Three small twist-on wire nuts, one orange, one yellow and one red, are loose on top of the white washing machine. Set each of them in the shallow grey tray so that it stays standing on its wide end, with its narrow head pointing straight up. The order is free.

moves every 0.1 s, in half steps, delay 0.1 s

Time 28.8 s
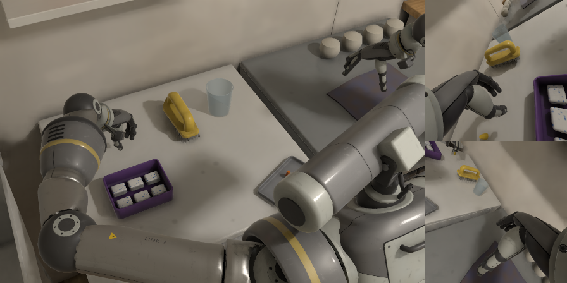C547 R594680469500600500423500563080t513490603i518589604m503590605r489590602l476588586e681662427 L446707443501600500460500408027t512481605i520441606m506441605r492466555l482467550e446661345

L400504525501482501500
L410510523499484501500
L434516518499486501500
L462518511501490501500
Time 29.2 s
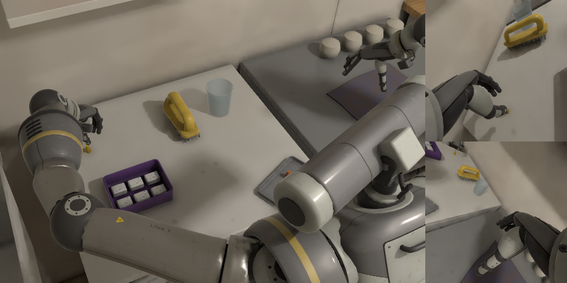C547 R594680469500600500423500563080t513490603i518589604m503590605r489590602l476588586e681662427 L426708448501600500472500404027t512481605i520441606m506441605r492466555l482467550e448662355

L483512503501494501500
L494504500
hold
hold
L500516500
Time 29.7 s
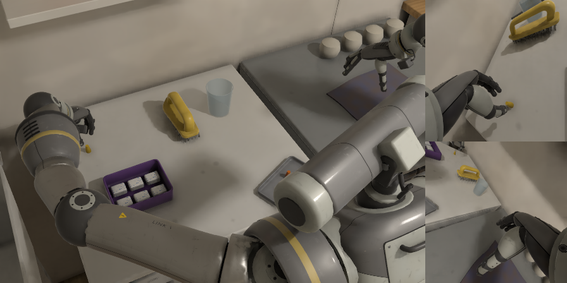C547 R594680469500600500423500563080t513490603i518589604m503590605r489590602l476588586e681662427 L423710449500600500475500403027t512481605i520441606m506441605r492466555l482467550e449664358

L499532501
L500544503
L501544501t500497500i500503500m500502500
L501534499t500494500i500507500m500505500
